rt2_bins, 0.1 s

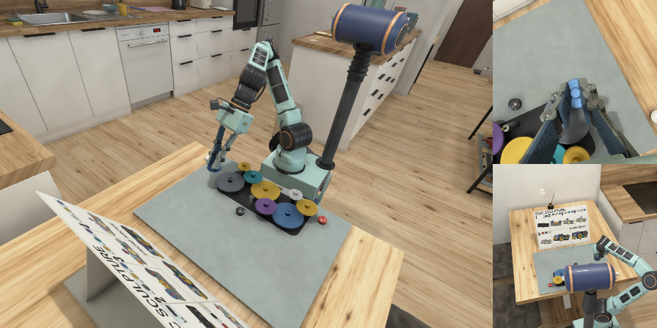R 417 -120 873, 48 -11 -87, -24 -97 -1, 14. Base. Camera 931 282 1372, -69 -38 -61, -54 84 9

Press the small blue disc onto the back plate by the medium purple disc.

0 130 145 128 129 127 142 254 128 128 128
